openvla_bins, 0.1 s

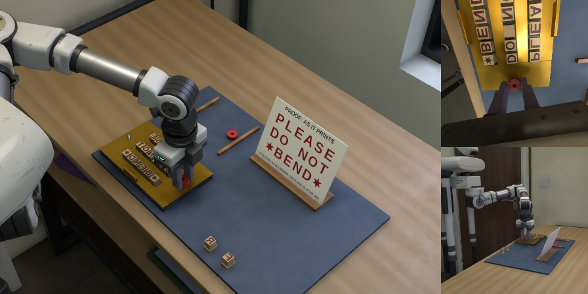R -79 65 1310, 0 70 71, 63 -55 54, 25. Base. Camera 1036, 0 -70 -72

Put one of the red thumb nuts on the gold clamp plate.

128 128 129 128 128 128 1 128 128 128
